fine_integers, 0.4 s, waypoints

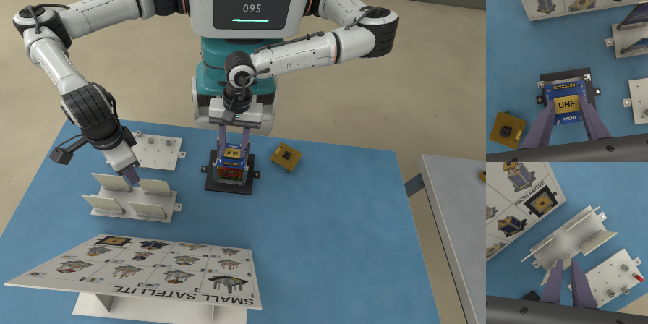R 500 -338 993, 0 0 -100, -83 -56 0, 16. L 432 -68 975, 16 -3 -99, -20 -98 -1, 45. Base. Camera 834 -138 1603, -50 13 -86, 12 99 8
49966,-33754,99261,-27733,14742,25,1555,43196,-6752,97465,31039,-3146,2619,4484,0,0,0

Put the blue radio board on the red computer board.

49961,-33755,99266,-27732,14742,24,1555,43191,-6759,95286,31041,-3147,2641,3484,5,-1,0
